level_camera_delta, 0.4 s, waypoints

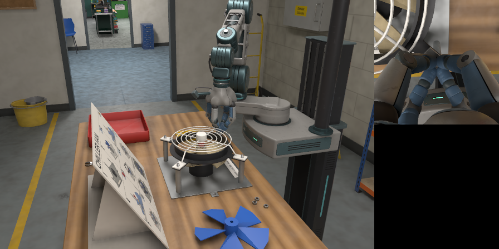R 120 478 1134, 0 100 0, 54 0 84, 5, tips 0 -12 158, 13 0 158, 0 12 157, -12 0 157. Base. Camera 597, 0 38 92, 100 1 0

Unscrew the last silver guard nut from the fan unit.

R501493499500546500495t500503499i497500498m500495499r503500499 B500500500
